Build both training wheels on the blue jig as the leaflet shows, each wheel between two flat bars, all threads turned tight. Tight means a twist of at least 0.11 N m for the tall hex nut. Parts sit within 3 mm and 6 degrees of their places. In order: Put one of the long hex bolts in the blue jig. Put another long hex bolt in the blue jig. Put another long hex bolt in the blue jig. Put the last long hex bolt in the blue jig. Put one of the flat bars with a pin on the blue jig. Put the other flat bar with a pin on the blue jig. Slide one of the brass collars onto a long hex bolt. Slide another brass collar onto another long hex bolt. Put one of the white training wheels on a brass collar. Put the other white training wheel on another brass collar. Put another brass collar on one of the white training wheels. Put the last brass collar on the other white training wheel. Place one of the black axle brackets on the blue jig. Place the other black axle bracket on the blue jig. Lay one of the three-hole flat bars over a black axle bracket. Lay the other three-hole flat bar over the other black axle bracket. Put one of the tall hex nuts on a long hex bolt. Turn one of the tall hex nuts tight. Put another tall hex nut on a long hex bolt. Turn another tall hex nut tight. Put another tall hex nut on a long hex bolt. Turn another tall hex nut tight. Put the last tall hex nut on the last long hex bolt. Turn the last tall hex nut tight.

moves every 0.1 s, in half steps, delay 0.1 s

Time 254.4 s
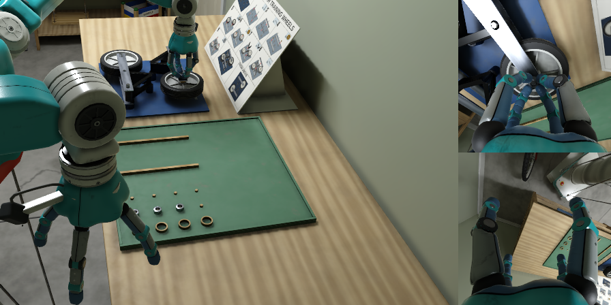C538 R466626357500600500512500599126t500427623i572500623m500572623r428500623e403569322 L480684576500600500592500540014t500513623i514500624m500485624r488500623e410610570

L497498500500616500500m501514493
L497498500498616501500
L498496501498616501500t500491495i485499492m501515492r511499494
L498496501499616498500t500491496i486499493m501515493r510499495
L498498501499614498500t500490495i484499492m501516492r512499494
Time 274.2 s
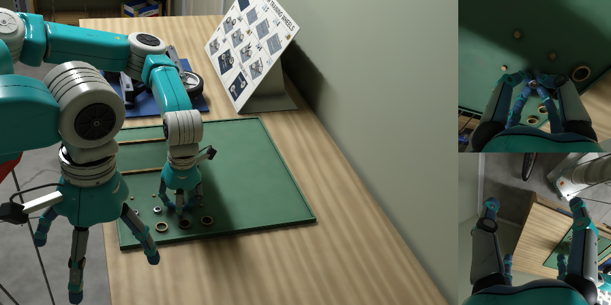C538 R466625357500600500512500599126t500427623i572500623m500572623r428500623e403569322 L487701457500600499600500500015t500514623i515500623m500485624r486500624e459646524

Lt500490495i487500493m500513493r513500493
Lt500490495i486500492m500514492r514500492
hold
Li487500493
hold
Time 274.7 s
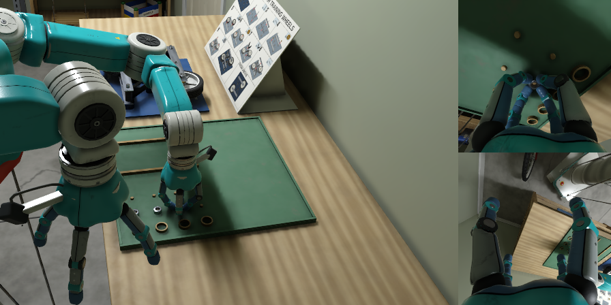C538 R466626357500600500512500599126t500427623i572500623m500572623r428500623e403569322 L487702457500600500600500500013t500513622i513500622m500486622r487500622e459646524

hold
L498486501
L498472501
L500452500
L500438500
L497432502500498500500
L496434511500492500500
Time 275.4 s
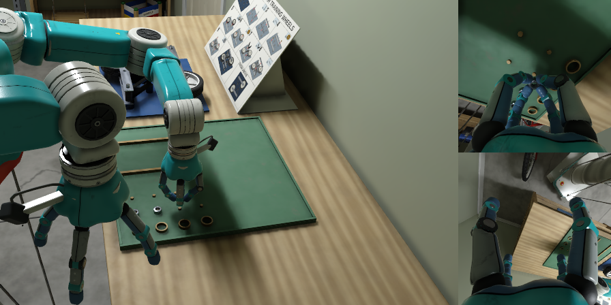C538 R466626357500600500512500599126t500427623i572500623m500572623r428500623e403569322 L487693457500600500600500500013t500513622i513500622m500486622r487500622e460642524

L495440534500480500500
L493450560500466500500e481466552
L488462584501454502500
L486472598501444502500
L485480604500440500500
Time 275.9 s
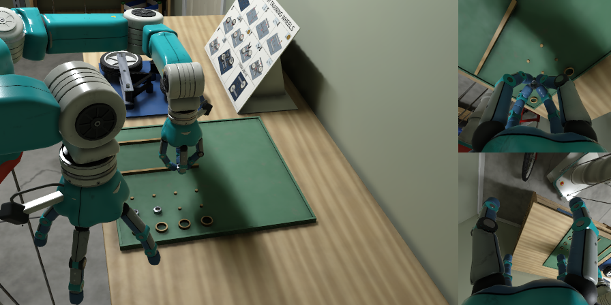C538 R466625357500600500512500599126t500427623i572500623m500572623r428500623e403568322 L486679469500600500597500524013t500513622i513500622m500486622r487500622e456633535

L485484606500440500500
L485488606500440500500
L485490606500440500500
L485494606501440502500
L486494608501440502500
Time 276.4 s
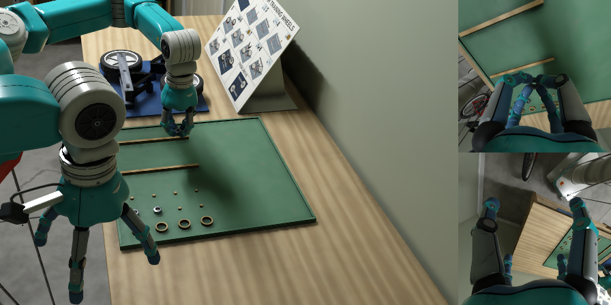C538 R466626357500600500512500599126t500427623i572500623m500572623r428500623e403569322 L482676497500600499569500572013t500513622i513500622m500486622r487500622e439626556

L486496608500440500500
L485496606500440500500
L485496606501440502500
L485496606503440500500
L486498608502438499500
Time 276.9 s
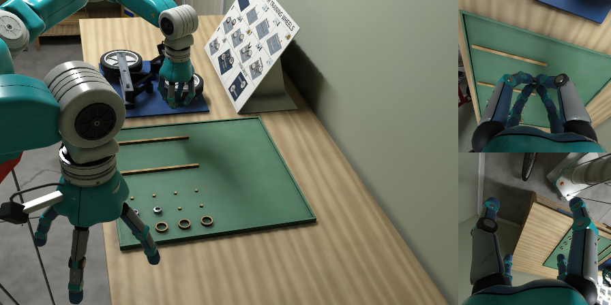C538 R466625357500600500512500599126t500427623i572500623m500572623r428500623e403569322 L478675525500600499520501598013t500513622i513500622m500486622r487500622e420615567

L486498608500438500500
L485498606500440500500
L485498606500440500500
L485496606500440500500
L485496606502440499500
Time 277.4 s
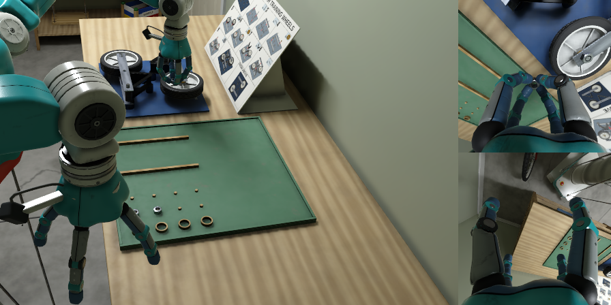C538 R466626357500600500512500599126t500427623i572500623m500572623r428500623e403569322 L475676554500600499464501593013t500513622i513500622m500486622r487500622e406604570

L485496606503440500500
L485498606501440502500
L486498608500440500500
L485498606500440500500
L485498606502438499500
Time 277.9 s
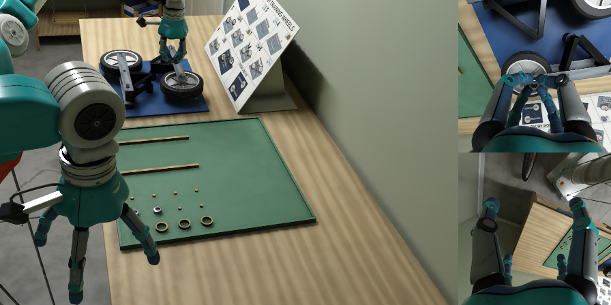C538 R466626357500600500512500599126t500427623i572500623m500572623r428500623e403569322 L472675583500600500419500559013t500513622i513500622m500487622r487500622e403602569

L485498606502438499500
L487498602500442500500
L487498600501444502500
L489504588503450500500
L490510570502460499500
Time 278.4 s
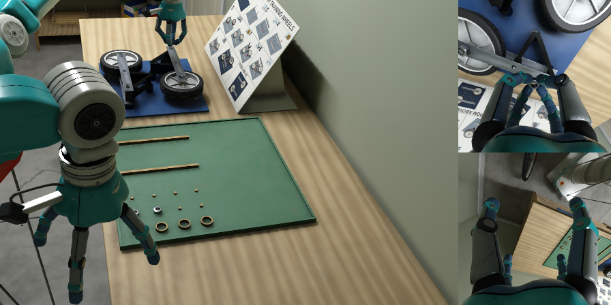C538 R466625357500600500512500599126t500427623i572500623m500572623r428500623e403569322 L468675611500600499400500508013t500513622i513500622m500487622r487500622e409611571

L493518540500476500500
L496524518501490502500
L498516507
hold
L498498501502500499500
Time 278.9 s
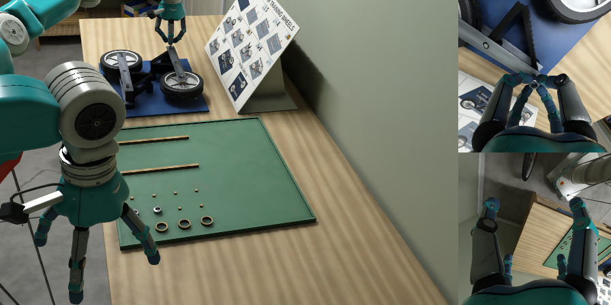C538 R466626357500600500512500599126t500427623i572500623m500572623r428500623e403569322 L467680621499600500401499488013t500513622i513500622m500487622r487500622e417621570

hold
hold
hold
hold
L500498500500492500500
L500500500500482500500
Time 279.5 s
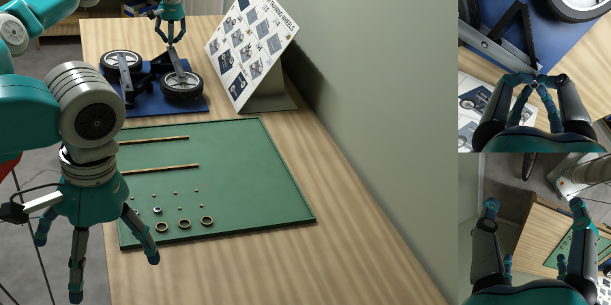C538 R466625357500600500512500599126t500427623i572500623m500572623r428500623e403568322 L467680621500600500401500487013t500513622i513500622m500487622r487500622e416621570

L500502500500480500500
L501502502500480500500i487501493r513501493
L501500502500480500500i487501493r513501493
L500502500500480500500i487501493r513501493
L500504500500486500500i487501493r513501493
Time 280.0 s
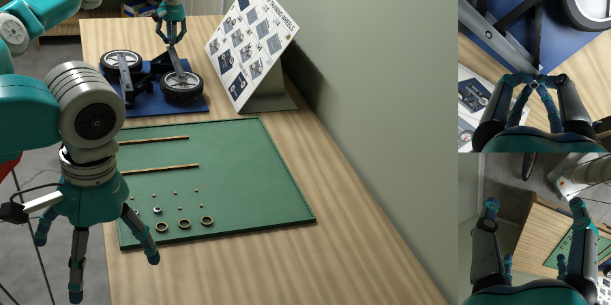C538 R466626357500600500512500599126t500427623i572500623m500572623r428500623e403569322 L467681621500600500405500469013t500513622i513500622m500487622r487500622e417622569

L500508500499492498500i487501493r513501493
L498508501i487501493r513501493
L498508501500498500500i487501493r513501493
Li487501493r513501493
Li487501493r513501493
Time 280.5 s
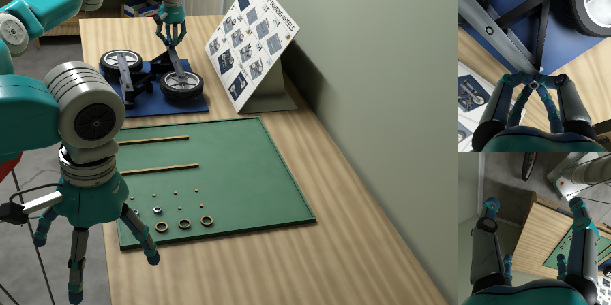C538 R466625356500600500512500599126t500427623i572500623m500572623r428500623e403568322 L468683621500600500407500463013t500513622i513500622m500486622r487500622e418623569

Li488501493r513501493
Li488502494r513502493
Li488502494r513502493
L497498500i488502494r513502493
L497490500i488502494r513502493
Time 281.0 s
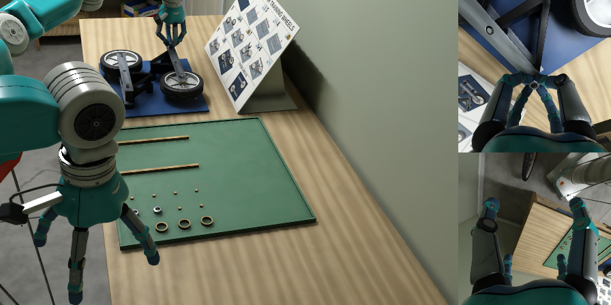C538 R466626356500600500512500599126t500427623i572500623m500572623r428500623e403569322 L468683621500600500407500463013t500513622i513500622m500486622r487500622e418623569

L500486500i487502494r513502493
L500482500i487502493r513502493
Lt500491495i487502493r513502493
L498494501i487502493r513502493
Li487502493r513502493
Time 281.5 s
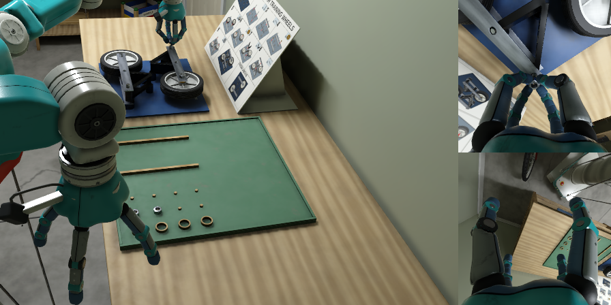C538 R466625357500600500512500599126t500427623i572500623m500572623r428500623e403568322 L467681621500600500407500463013t500513622i514500622m500486622r487500622e418622569

Li487502493r513502493
Li487502493r513502493
Li487502493r513502493
Li487502493r513502493
Li487502493r513502493
Li487502493r513502493
Li487502493r513502493
Li487502493r513502493
L498502501500498500500i487502493r513502493
L497508500i487502493r513502493
L497510500500498500500i487502493r513502493
L498508501i487502494r513502493
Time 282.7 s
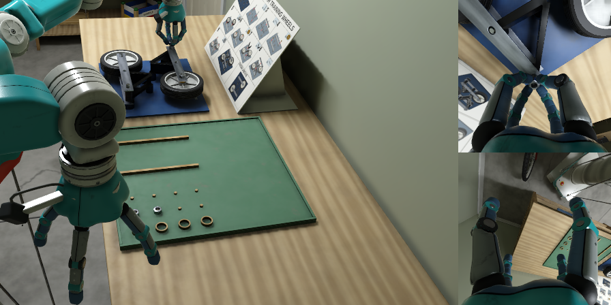C538 R466626357500600500512500599126t500427623i572500623m500572623r428500623e403569322 L467682621500600500407500462013t500513622i514500622m500486622r487500622e418622569

L500508500i487502494r513502493
L500506500i487502493r513502493
L499504498i487502493r513502493
Li487502493r513502493
Li487502493r513502493
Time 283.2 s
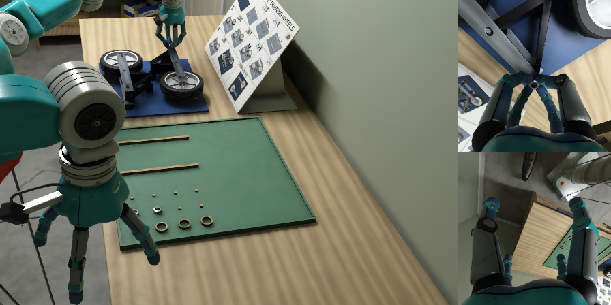C538 R466625357500600500512500599126t500427623i572500623m500572623r428500623e403568322 L467684621500600500408500462013t500513622i513500622m500487622r487500622e418623569

Li487502493r513502493
L498498501500504500500i487502493r513502493
L500498503500528500500i487502493r513502493
L501500502500558500500i487502493r513502493
L500500500500586500500i487502493r513502493
L500500500500604500500i487502494m500513494r513502493
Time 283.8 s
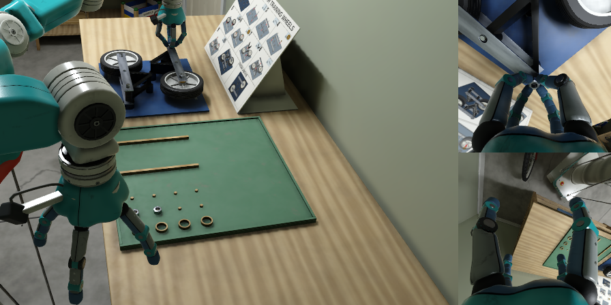C538 R466626357500600500512500599126t500427623i572500623m500572623r428500623e403569322 L467684621500600500402500482013t500513622i513500622m500487622r487500622e418624569

L500500500500614500500i488502494r513502493
L500500500498616501500i487502494r513502493
L500500500498616501500i487502493r513502493
L500500500499616498500i487502493r513502493
L500500500499616498500i487502493r513502493
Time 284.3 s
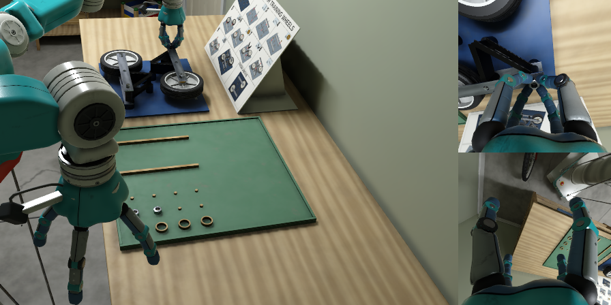C538 R466626357500600500512500599126t500427623i572500623m500572623r428500623e403568322 L468684621500600500433500574013t500513622i514500622m500486623r487500622e418624569

L499500498500616500500i487502493r513502493
L499500498500616500500i487502493r513502493
L500500500500616500500i487502493r513502493
L500500500498616501500i487502493r513502493
L499500498498616501500i487502493r513502493
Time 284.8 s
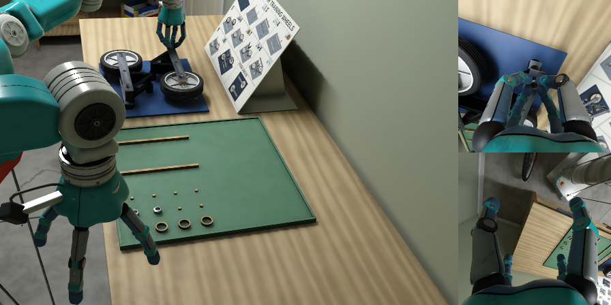C538 R466625357500600500512500599126t500427623i572500623m500572623r428500623e403568322 L468684621500600500532500595013t500513622i513500622m500486623r487500622e417624570

L499500498500616500500i487502493r513502493
L497500500499616498500i487502493r513502493
L497500500499616498500i487502493r513502493
L498500501500616500500i487502493r513502493
L498500501500614500500i487502493r513502493
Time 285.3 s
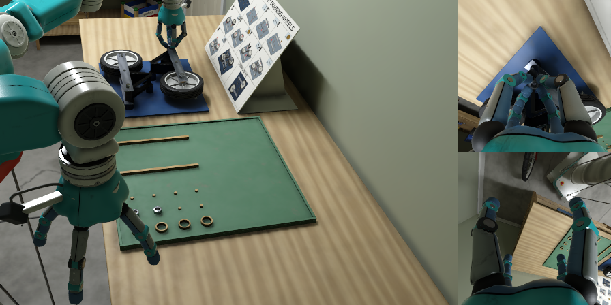C538 R466625357500600500512500599126t500427623i572500623m500572623r428500623e403569322 L467684621500600500599500517013t500513622i513500622m500486623r487500622e417624570

L497500500498616501500i487502493r513502493
L497500500498616501500i487502493r513502493
L498500501500616500500i487502493r513502493
L497500502499616498500i487502493r513502493
L497500502500616500500i487502493r513502493
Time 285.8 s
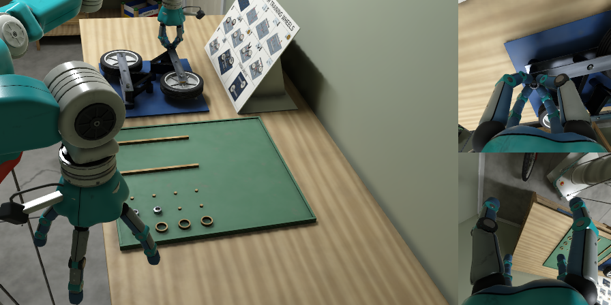C538 R466626357500600500512500599126t500427623i572500623m500572623r428500623e403568322 L467684621500600500563500422013t500513622i513500622m500486623r487500622e416625570

L498500501500616500500i487502493r513502493
L500500503500612500500i487502493m500513493r513502493
L500500503498596501500i487502493r513502493
L498500501500576500500t500493496i490502495m500510495r510502495
L498500501500542500500t500498499i497501499m500503499r503501499
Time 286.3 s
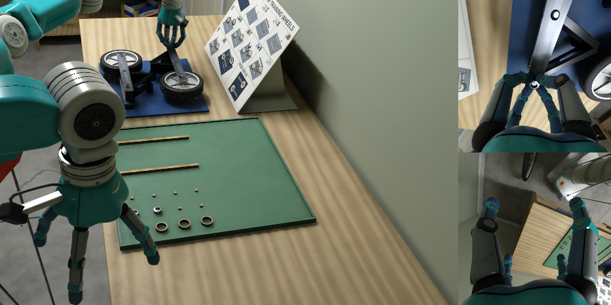C538 R466625356500600500512500599126t500427623i572500623m500572623r428500623e403568322 L467684621500600500467500405013t500513622i513500622m500487622r487500622e417625570

L498498501500514500500t500501500i501500500m500499500r499500500
Lt500502500i502500500m500498500r498500500
L498500501500500500500t500503500i503500500m500497500r497500500
Lt500504500i504500500m500496500r496500500
Lt500508500i508500500m500493500r492500500
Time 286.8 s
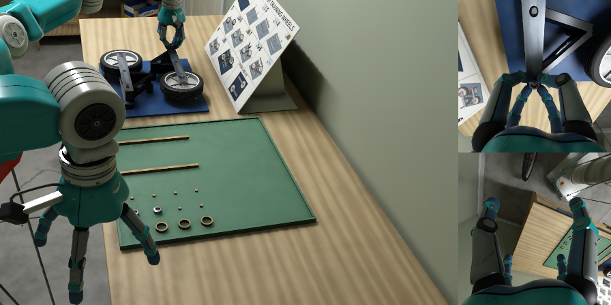C538 R466626357500600500512500599126t500427623i572500623m500572623r428500623e403569322 L467684621500600500450500413018t500515622i516500623m500484623r485500623e416625570

Li506500500
Lm500495500
Lt500502501i502500501
hold
hold
L500496500500472500500
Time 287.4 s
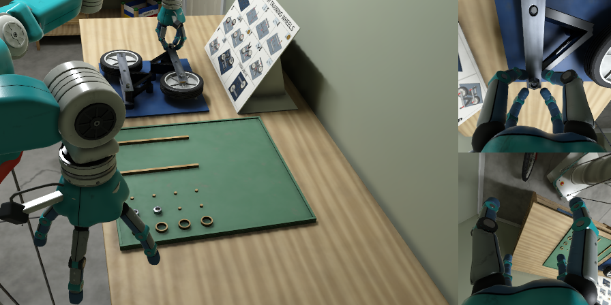C538 R466625357500600500512500599126t500427623i572500623m500572623r428500623e403568322 L467685621500600500450500413033t500523623i523500623m500477623r477500623e416625570

L500494500500440500500
L500494500502414499500
L500496500502396499500
L498498501500388500500
L500498500500384500500
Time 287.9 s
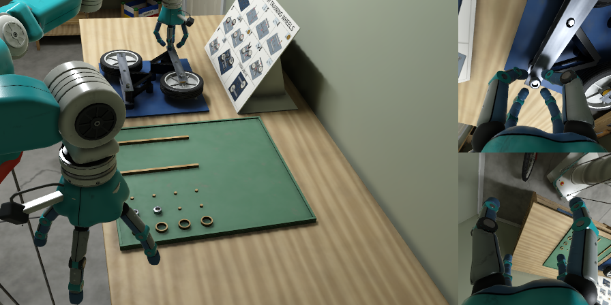C538 R466625357500600500512500599126t500427623i572500623m500572623r428500623e403568322 L467684621500600500506500400033t500523623i523500623m500477623r477500623e416625570

L500498500500384500500
L499498498502386499500
L497498500502386499500
L498496501500386500500
L498498501500384500500
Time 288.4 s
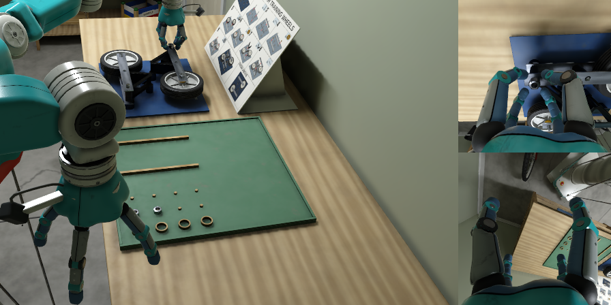C538 R466625357500600500512500599126t500427623i572500623m500572623r428500623e403568322 L467684621500600500590500457033t500523623i523500623m500477623r477500623e416624570

L500498500500386500500
L498498501502384499500
L499498498502384499500
L497498500500384500500
L498498501500386500500
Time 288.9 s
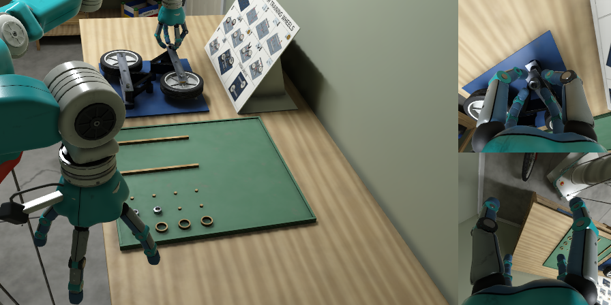C538 R466625357500600500512500599126t500427623i572500623m500572623r428500623e403568322 L468684621500600500581500558033t500523623i523500623m500477623r477500623e416624570

L500498500500386500500
L500498500500386500500
L497496500500384500500
L499498498500384500500
L498498501502386499500e503490500
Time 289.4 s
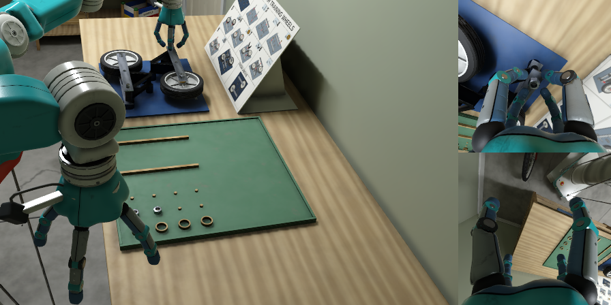C538 R466626357500600500512500599126t500427623i572500623m500572623r428500623e403569322 L467684621500600500489500599033t500523623i523500623m500477623r477500623e417624570

L500498500502386499500
L498496501500384500500
L497496500500384500500t500495500i495500500m500503501r503500501
L498498501500386500500t500494500i494500500m500504501r504500501
L498498501500388500500m500504500r504500500
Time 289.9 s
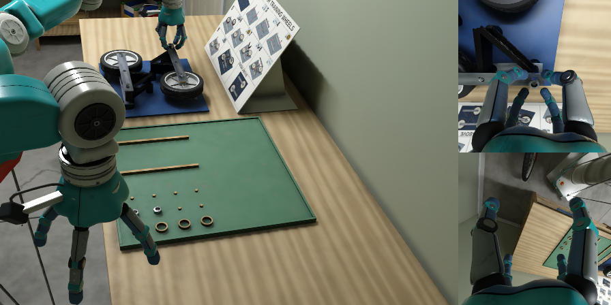C538 R466626357500600500512500599126t500427623i572500623m500572623r428500623e403568322 L468684621500600500408500539032t500523624i523500623m500477623r477500623e417623569

L499498498500404500500t500494500i494500500m500506500r506500500
L499498498500426500500t500494500i494500500m500506500r506500500
L498496501500458500500t500494500i494500500m500506500
L498496501500490500500t500494499i498500499m500506499r506500499
L500498500500526500500t500500499m500506499r506500499
